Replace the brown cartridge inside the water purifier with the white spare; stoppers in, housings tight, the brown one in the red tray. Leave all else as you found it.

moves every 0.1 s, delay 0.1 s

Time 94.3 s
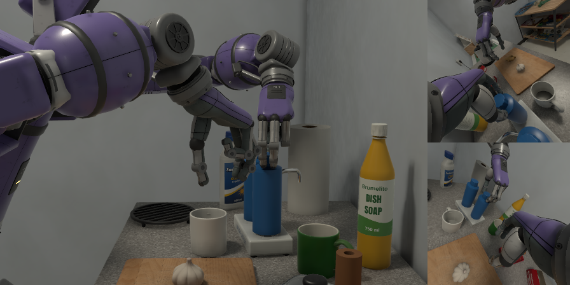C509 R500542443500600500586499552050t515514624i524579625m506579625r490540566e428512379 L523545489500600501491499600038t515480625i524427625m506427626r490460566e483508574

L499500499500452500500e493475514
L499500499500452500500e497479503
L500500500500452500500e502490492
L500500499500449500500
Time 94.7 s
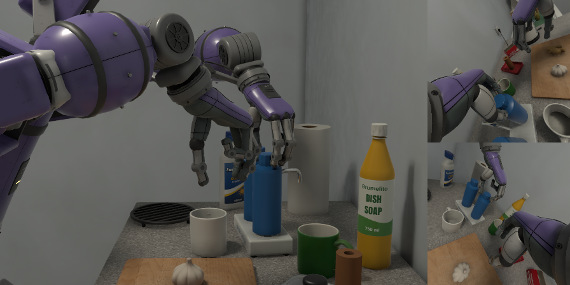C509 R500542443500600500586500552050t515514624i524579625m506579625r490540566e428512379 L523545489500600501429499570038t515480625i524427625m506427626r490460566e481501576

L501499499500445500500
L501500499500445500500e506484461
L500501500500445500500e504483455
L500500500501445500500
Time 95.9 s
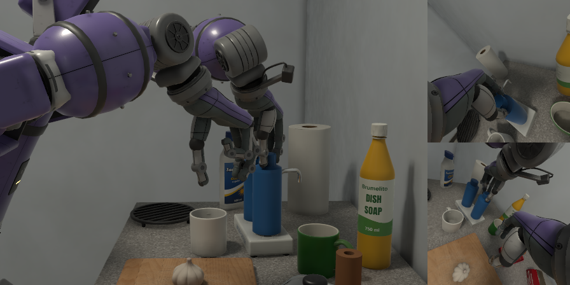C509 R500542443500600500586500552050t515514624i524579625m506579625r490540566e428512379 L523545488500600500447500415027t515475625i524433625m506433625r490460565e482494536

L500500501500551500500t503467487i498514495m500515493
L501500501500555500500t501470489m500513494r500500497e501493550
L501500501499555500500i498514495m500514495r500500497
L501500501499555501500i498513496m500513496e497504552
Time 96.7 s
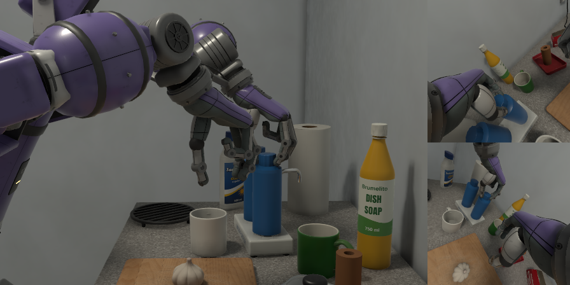C509 R500542443500600500586499552050t515514624i524579625m506579625r490540566e428512379 L523545488500600501414499552024t517474624i524434625m506435625r490459558e481496574

L501500501499550500500t496487497i499505499m500505499
L501500501499548500500t496488497r500499499
L502499501499548500500t496488497
L502500501499549500500m500505498r500499499
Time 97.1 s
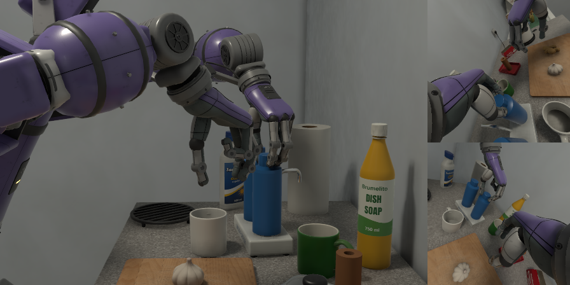C509 R500542443500600500586500552050t515514624i524579625m506579625r490540566e428512379 L523545489500600501469499595025t517474624i524433625m507434625r490458556e482506576

L502500500500553500500t496489497r500499499
L501500500500550501500t498495499i499503499m500503499
L500500500499540501500t500501500i500501500m500501500r500501501
L500500500499519500500t500501500i500499500m500499500r500501501
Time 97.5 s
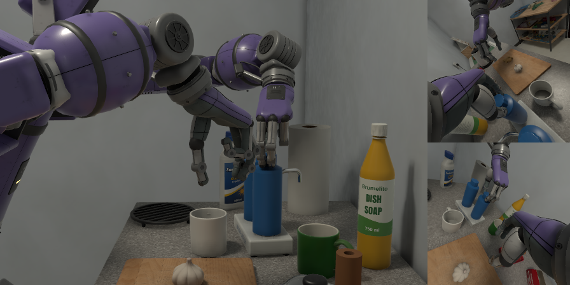C509 R500542443500600500586500552050t515514624i524579625m506579625r490540566e428512379 L523545489500600501531499595026t517474624i524433626m507433625r490457556e485511561

L501500500500494500500t499502500i500499500m500498500
L501500501501472500500t499502500i500498500m500497500e496497527
L501500501501456500500t499502500i500497500m500497500
L500499501500450500500t499504500i500495500m500495500r500501503
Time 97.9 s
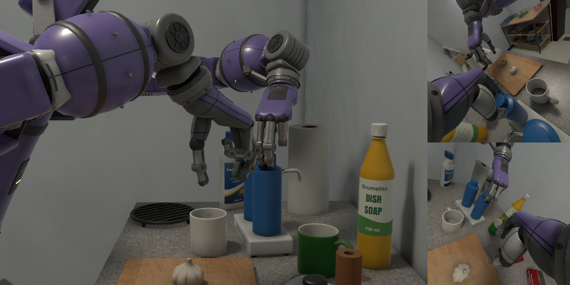C509 R500542443500600500586500552050t515514624i524579625m506579625r490540566e428512379 L523546489500600502504498600032t517477625i525430626m507430625r490458557e484510570

L499499500499451500500i499495500r500501505e490480529
L499500499499452500500t499502500i499498500m500498500r500501506
L499500499499452500500r500501506
L499500500499452501500t499500500e501490495
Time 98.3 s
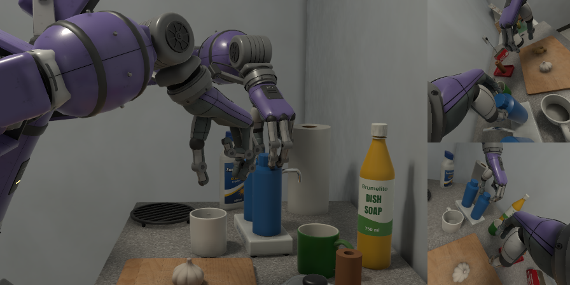C509 R500542443500600500586500552050t515514624i524579625m506579625r490540566e428512379 L523546489500600501438499578038t516480625i524426626m507426625r490460563e481501577

L500500500500449501500
L501500499500445500500r500500501
L501499499500444499500
L500500499501444500500e506486453
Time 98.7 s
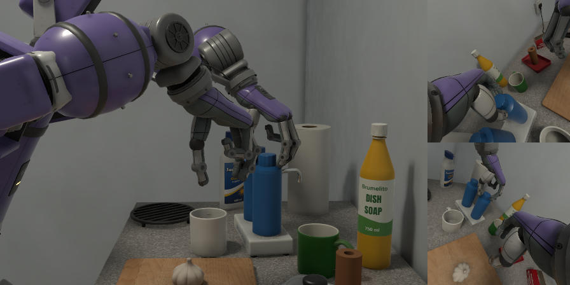C509 R500542443500600500586500552050t515514624i524579625m506579625r490540566e429512379 L523545489500600500403500523038t515480625i524426626m507426625r490460565e483497567

L500500500501445500500e503485449
L500500500501444500500
L500501500501445501500e500503447
L499500499501445501500t500497500i500503500m500503500
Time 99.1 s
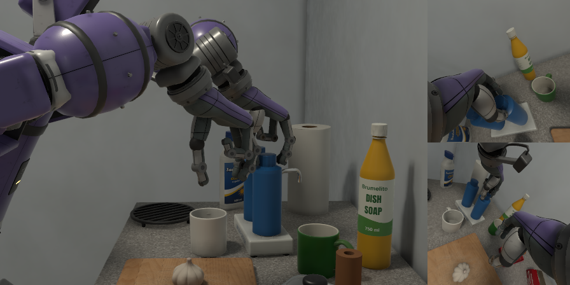C509 R500542443500600500586500552050t515514624i524579625m506579625r490540566e428512379 L523545489500600500422500438038t515480625i524426626m507426625r490460566e484494546

L499501499501455500500t500494500i500506500m500505500e496508457
L499501499500466500500i500506500m500505500e494500469
L499499500500481500500t500498500i500506500m500505500
Lt501491498i500505499m500504499
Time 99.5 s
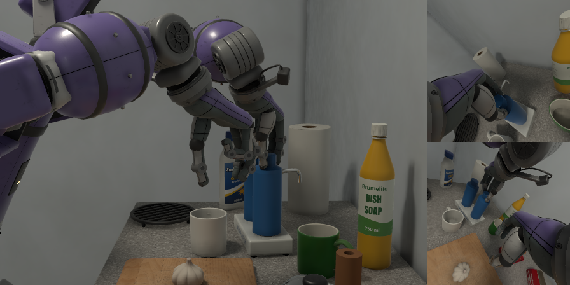C509 R500542443500600500586500552050t515514624i524579625m506579625r490540566e428512379 L523545488500600500461500408029t515476625i524432626m507431626r490460566e482495532

L500501501t502476492i499510496m499510495r500499498
Lt504466487i498515495m499514494r500500497
L500500501500501500500t503471490i498512496m499511495r500500497
L500500501500511500500t503471490i498513496m500513496r500500497
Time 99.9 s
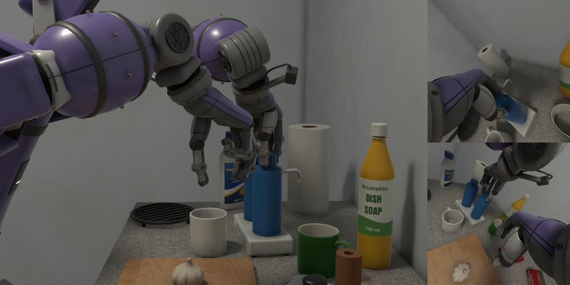C509 R500542443500600500586500552050t515514624i524579625m506579625r490540566e428512379 L523545488500600500463500407023t515473624i524435625m506434624r490460563e482495532

L500501501500523500500t503473491m500512496r500500497
L501502501500537500500t502476492i498511497m500510497r500500497e504492532
L501503501500547500500t500479493i499509497m500508497r500499497
L501503501500553500500t499482495i499508498m500506498r500499497e501491549
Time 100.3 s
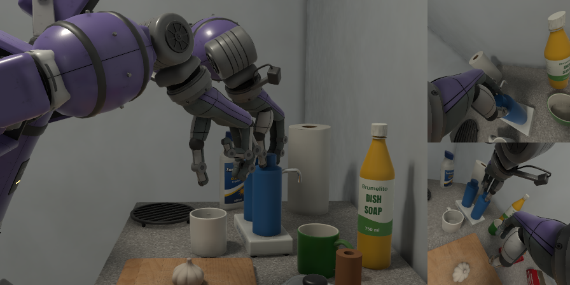C509 R500542443500600500586499552050t515514624i524579625m506579625r490540566e428512379 L523546488501600500423501436024t516474624i524435625m506434624r490459559e483492544

L501503501500553501500t499483495i499507498m500505498
L501503501500553501500t499484496r500499498
L501503501500553500500t499483495e496508549
L501502501499548500500t499480494i499508498m500507498r500499499
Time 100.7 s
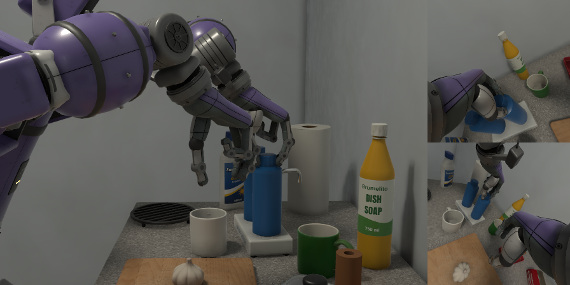C509 R500542443500600500586499552050t515514624i524579625m506579625r490540566e428512379 L523546488500600500400500508024t516474624i524435625m506434624r490458556e482493564

L501502501500542500500t499477493i499509498m500508498r500499499
L501502501500540500500t499476492i499511497m500509497
L501502501499538500500e496512521
L501502501499538500500t499477493i498510497
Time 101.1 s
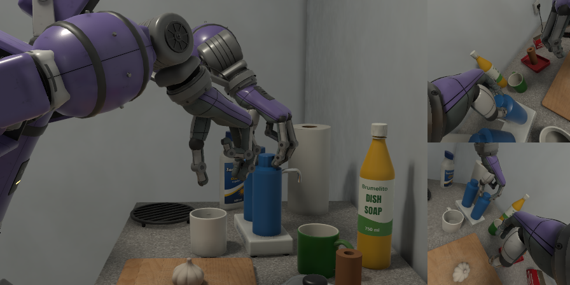C509 R500542443500600500586499552050t515514624i524579625m506579625r490540566e428512379 L523546488500600501417500556024t516474624i524435625m506434625r490457556e481497575

L502502501500538500500
L502502501500538500500t499479493i498509497m500508497
L502502501499538500500t498480494
L502502501499538500500m500507498
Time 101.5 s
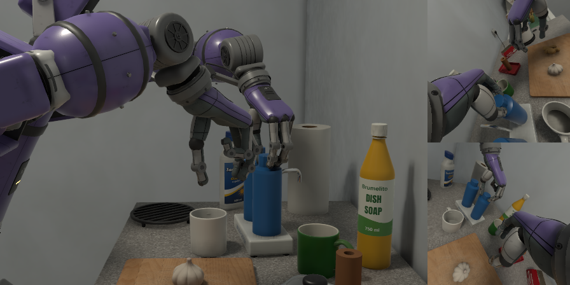C509 R500542443500600500586499552050t515514624i524579625m506579625r490540566e428512379 L523546488500600500465500594024t516474624i524435625m507434624r490457555e482505576

L502502501500538500500
L502501501500538500500e508509474
L502500500500538500500t498484496i499508498m499507498
L501500500500535500500t499494498i500503499m500503499
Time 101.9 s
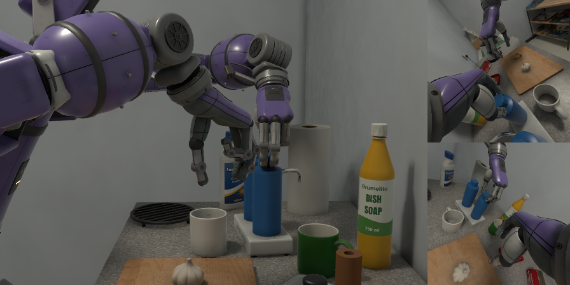C509 R500542443500600500586499552050t515514624i524579625m506579625r490540566e428512379 L523546489500600500512500599024t516473624i524434625m507433625r490457555e485510567

L501499500500529500500t500501500i500499500m501500500
L501499500500518500500t500502500m500499500
Lt499502500i499499500m500499500
L500499500500502500500t499502500i500499500m500498500
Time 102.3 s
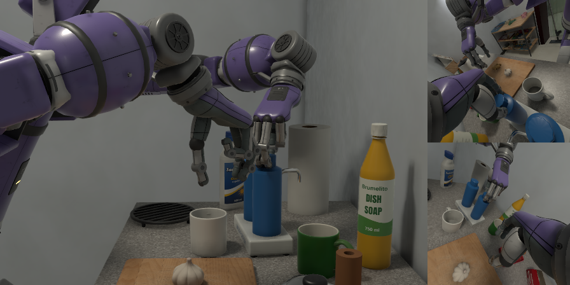C509 R500542443500600500586500552050t515514624i524579625m506579625r490540566e428512379 L523546489500600500545500589028t517475624i524432625m507432625r490457555e486510558

Lt499504500i500496500m500495500r500500501
Li500495500m500495500r500501505
Lt499503500i500497500m500497500
Lr500501505
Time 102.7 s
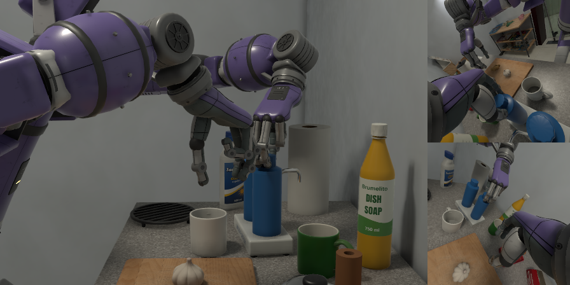C509 R500542443500600500586500552050t515514624i524579625m506579625r490540566e428512379 L523546489500600500545500589036t516479624i524427625m507427625r490458559e486510558

Lr500501505
Lr500501505
hold
Lr500501502
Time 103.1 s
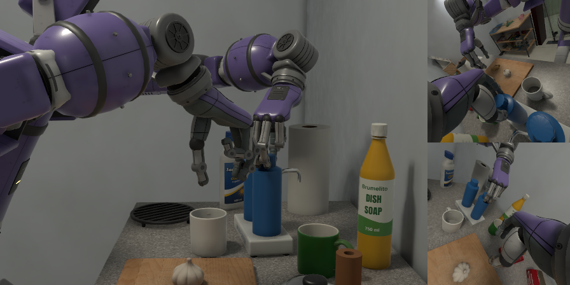C509 R500542443500600500586500552050t515514624i524579625m506579625r490540566e428512379 L523546489500600500545500589038t515480624i524427625m507427625r490459565e486510558

hold
hold
L500500500500489500500
L500500500500476500500e496498528
L500500501500461500500
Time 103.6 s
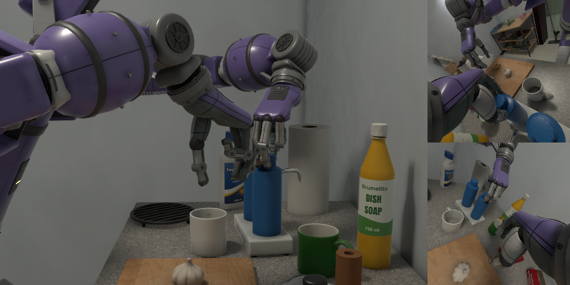C509 R500542443500600500586500552050t515514624i524579625m506579625r490540566e428512379 L523546488500600501535500594038t515480624i524427625m507427625r490460566e485510563

L500499501500451500500
L499499500500449500500
L499500500500452500500e491473521
L500500500499452500500
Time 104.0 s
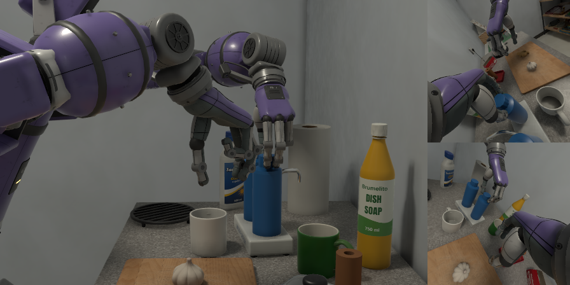C509 R500542443500600500586500552050t515514624i524579625m506579625r490540566e428512379 L523545489500600501469499595038t515480624i524427625m507427625r490460566e481503576

L500500500499451500500e497482501
L499500499500451500500
L500500499500448500500
L500499499500445500500
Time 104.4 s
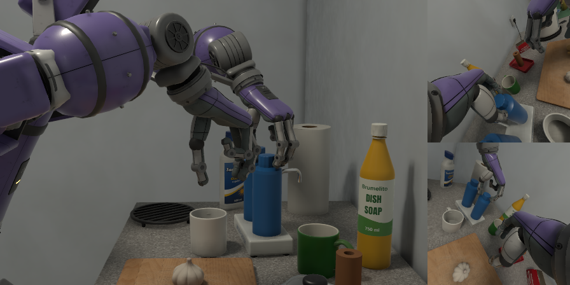C509 R500542443500600500586500552050t515514624i524579625m506579625r490540566e428512379 L523546489500600501414499552038t515480624i524427625m507427625r490460566e481495573

L500500499500444500500
L501500500501445500500
L500500500501443500500e503494447
L500500500501444500500
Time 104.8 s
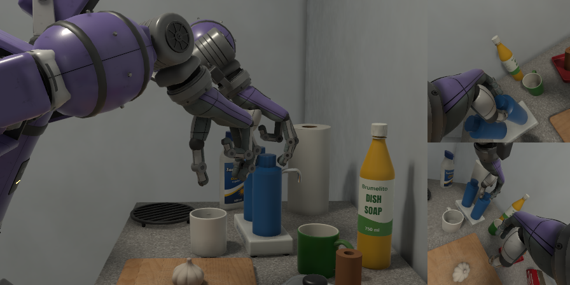C509 R500542443500600500586500552050t515514624i524579625m506579625r490540566e428512379 L523545489500600500407500464038t515480624i524427625m507427625r490460566e483492554

L499500500501445501500
L499501499501450501500t500495500i500505500m500505500e495504454
L499501499501460501500
L499499500500474500500i500505500m500505500
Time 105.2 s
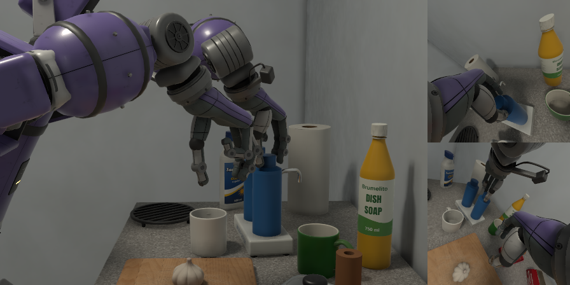C509 R500542443500600500586500552050t515514624i524579625m506579625r490540566e428512379 L523545489500600500448500415033t515478624i524430625m507429625r490460566e482494535

L499500500500488500500t500501500i499501500m499500500
Lt501491498i499504499m499504499r500500499
Lt503475492i498511496m499511495r500500497
L500500500500500500500t505460483i498520493m499519492
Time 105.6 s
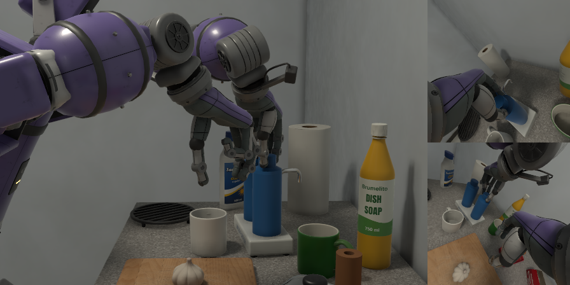C509 R500542443500600500586500552050t515514624i524579625m506579625r490540566e428512379 L523545489500600500462500407025t515474624i523434625m506434624r490460565e482495532

L500500501500505500500t505460482i498520493m500518492r500500497
L500501501500516500500m500518492r500500497
L501502501500527500500t504463484m500517493r500500497e503492522
L501502501500535500500t503467487i497516495m499515494r500500497
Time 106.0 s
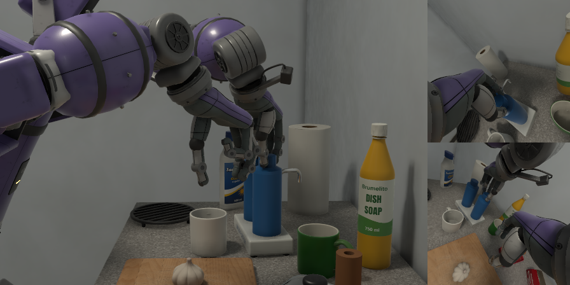C509 R500542443500600500586499552050t515514624i524579625m506579625r490540566e428512379 L523545488500600500449500414023t516473624i525435625m506435624r490460561e482493537

L501503501500539500500t502472490i497513496m500512496r500499497
L501503501500539500500t501478493i498510497m500509497e501494537
L501503501500539501500t500483495i498508498m500506498r500499498
L501503501500539501500t500486497i499506499m500505499r500499498
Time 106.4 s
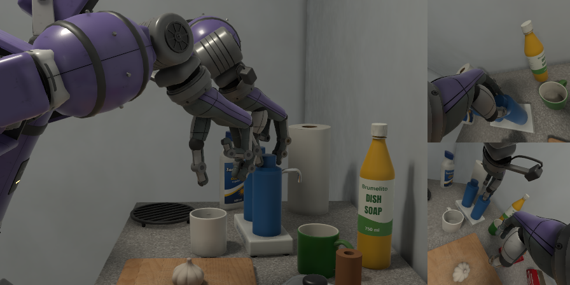C509 R500542443500600500586499552050t515514624i524579625m506579625r490540566e428512379 L523545489500600501409500459024t516474624i524435625m506435624r490459558e483490551

L501503501500539500500t500487497m500504499
L500503501499539500500t500484496i499507498m500505498r500499499e497504536
L500503501499539501500t500481495i499508498m500506498r500499499
L500503501500539501500t500479494i498510497m500508497
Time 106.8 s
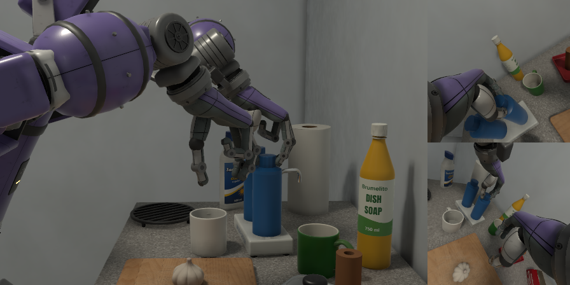C509 R500542443500600500586499552050t515514624i524579625m506579625r490540566e428512379 L523546489500600500401500514024t516474624i524434625m506435624r490458556e482492566

L501502500500539500500t500477493i498511497m500509497
L501502501500539500500e496513524
L501502501499539500500
L501502501499538500500t499477493
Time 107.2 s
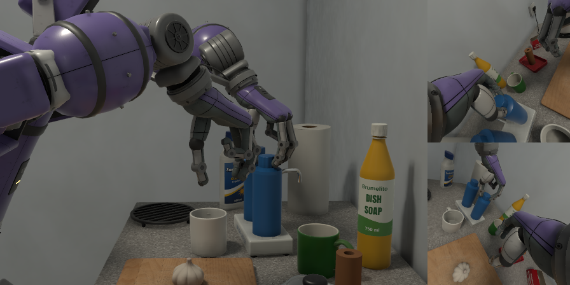C509 R500542443500600500586499552050t515514624i524579625m506579625r490540566e428512379 L523546489500600501424499565024t516474624i523434625m506435625r490457556e481498576

L501502501499538500500
L501502501500539500500t499479494m500508497
L501502500500539500500e504518493
L501502500500539500500t498481494i499511497
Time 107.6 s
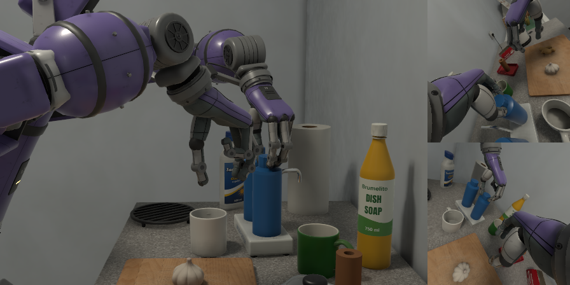C509 R500542443500600500586499552050t515514624i524579625m506579625r490540566e428512379 L523546489500600501469499595024t518473624i523433625m506435625r490457556e482505576

L501502500499540500500t496482495i499511497m500507498
L500501500500540500500t494483495
L500500500500489500500t495491498i500506499m501503499
Lt497500500i500501500m501500500
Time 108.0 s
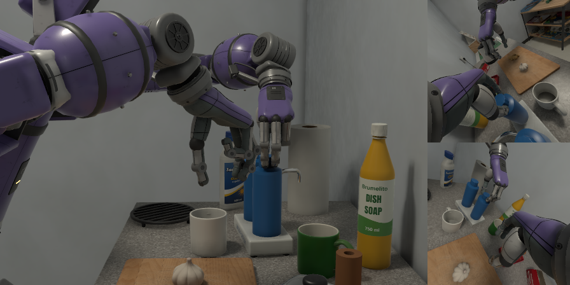C509 R501542443500600500586500552050t515514624i524579625m506579625r490540566e428512379 L523546488500600502501498600024t521474624i524433626m505436624r490457556e484509570

Lt498500500i500499500m500498500
Lt501501500i499498500m499499500
Lt501502500i499498500m500499500
L499500500500500500500t501499500i500501500m500501500
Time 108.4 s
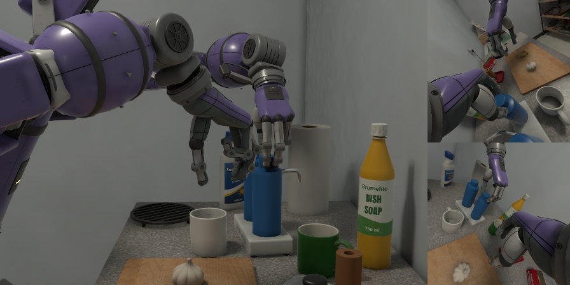C509 R500542443500600500586500552050t515514624i524579625m506579625r490540566e428512379 L523546489500600501487500599029t519476624i523430626m505433625r490457556e483508574

L498499499500496500500t500504500i500496500m500495500r500500501
L498498498500492500500t498510500i500490500m500489500r500502505e499492503
L499499499500488500500t497515500i500485500m500482500r500501505
L500500500500486500500t497516500i500485499m501483500r500501505
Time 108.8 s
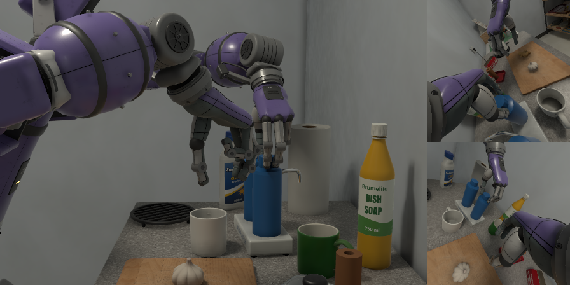C509 R500542443500600500586500552050t515514624i524579625m506579625r490540566e428512379 L523546488500600501477499597048t518484625i523421626m506422625r490459560e482506575

L500499500500485500500r500501505
L500500500500485500500t498505500r500501505
L500500500500484500500m500499500
L500500500500484500500
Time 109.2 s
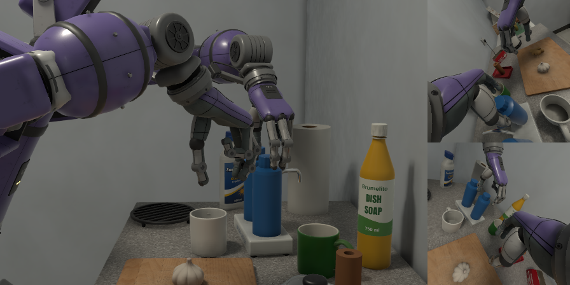C509 R500542443500600500586500552050t515514624i524579625m506579625r490540566e428512379 L523545488500600501458499591068t515495625i523412625m506411625r490460565e481503577

L500500500500484500500
L500501500500486500500e498488500
L500505500500491500500
L500509500
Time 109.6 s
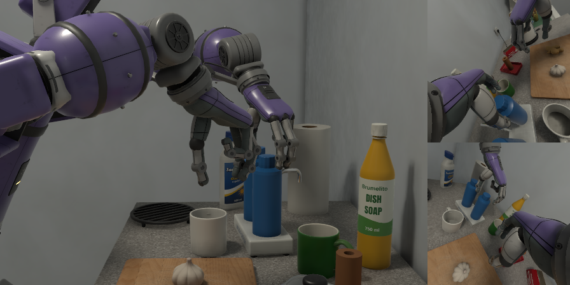C509 R500542443500600500586499552050t515514624i524579625m506579625r490540566e428512379 L523546488500600501440500580068t515495625i523411625m506411625r490460566e481499577

L500513500
L500511500t500498500i500504500m500503500
L500510500t500492500i500510500m500508500
L500508501t500489500i500513500m500512500
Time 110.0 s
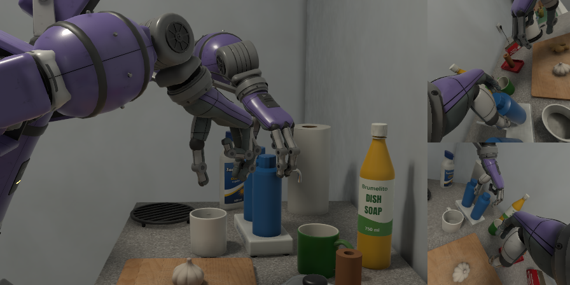C509 R500542443500600500586500552050t515514624i524579625m506579625r490540566e428512379 L523551488500600501439500579062t515492625i523416625m506415625r490460566e481501577

L500505500t500489500i500512500m500512500
L500502500t500490500i500501500m500510500
Lt501486498i499507499m500505498r500500499
Lt503469493i499515498m500512496r500500497
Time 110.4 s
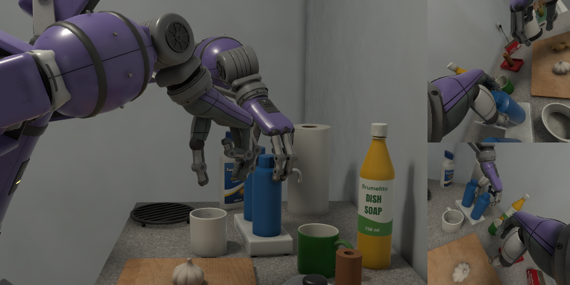C509 R500542443500600500586500552050t515514624i524579625m506579625r490540566e428512379 L523552488500600501439500579049t515486625i523422625m506422626r490460566e481502577

Lt504456485i498522495m499519493
Li498522495r500500497
Lt505455484i497526494m499523492r500500497
L500504500t505456484
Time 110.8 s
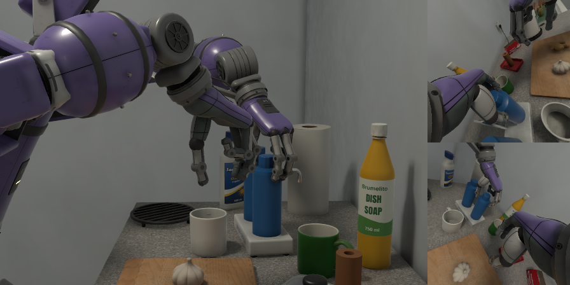C509 R500542443500600500586500552050t515514624i524579625m506579625r490540566e428512379 L522552488500600501439500579046t514484624i524423625m505423625r490460562e481502577

L501508500500501500500r500500497
L501510500500503500500
L501511500501504500500m501522493r500499497
L500512500501508501500
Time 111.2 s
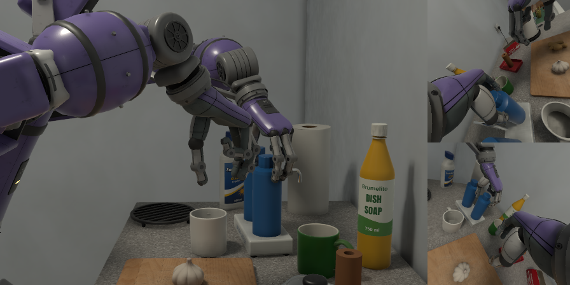C509 R500542443501600500586499552050t515514624i524579625m506579625r490540566e428512379 L523552488501600500442501581046t515485624i523423625m505424625r490459558e481503577

L500511500501511501500
L500511500500513501500i498524494r500499499
L499511500501514501500
L498511500501515501500
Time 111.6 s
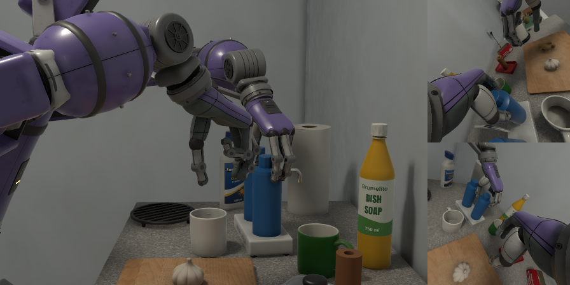C509 R500542443500600500586500552050t515514624i524579625m506579625r490540566e428512379 L523552488501600500458500591045t523485624i522423625m505425625r490458557e481506577

L498511499501515500500t498455484r500499499
L497511499500515500500
L497511499501514501500
L497511499501511501500e502506495
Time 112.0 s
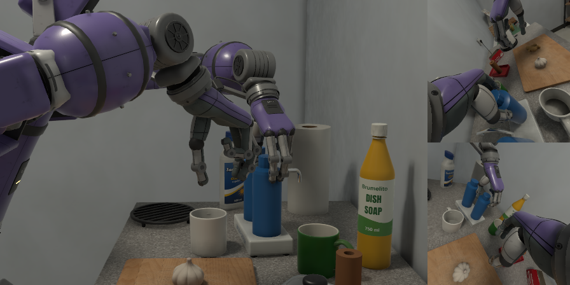C509 R500542443500600500586500552050t515514624i524579625m506579625r490540566e428512379 L523552488501600500474500597045t525485624i522423625m505426624r490457556e482509576

L497511499501509501500
L497511500501508501500
L496511500501507501500
L496511500501506500500
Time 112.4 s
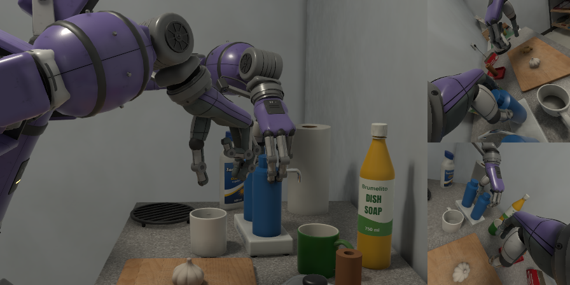C509 R500542443500600500586500552050t515514624i524579625m506579625r490540566e428512379 L524552488501600500481500598044t527484624i522423625m504426624r490457556e482509575

L496511500501506501500t494456485
L496511500501507501500
L496511499501507501500
L496511500501507501500
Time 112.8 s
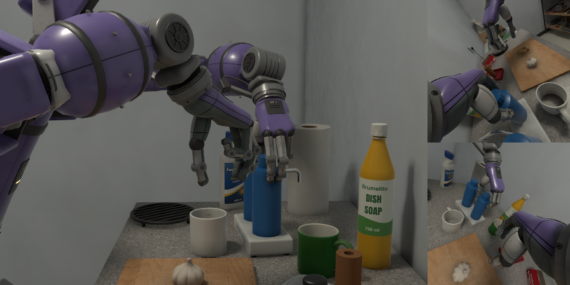C509 R500542443500600500586500552050t515514624i524579625m506579625r490540566e428512379 L524552488501600500486500599044t529484624i521423625m504427624r490457556e483510574

L495511500501507501500
L495511500501508501500
L496511500501508501500t491458486i500524494m501517494
L496511500501508501500
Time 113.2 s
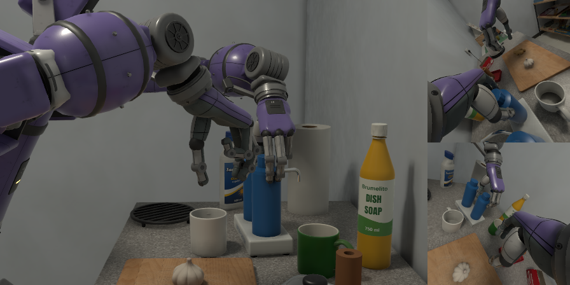C509 R500542443500600500586500552050t515514624i524579625m506579625r490540566e428512379 L524552488501600500493501600043t532483623i521423625m504428624r490457556e483511573

L495511500501507501500
L495511500501507500500
L496511500501508500500t489460487i501523495
L496511500502508501500
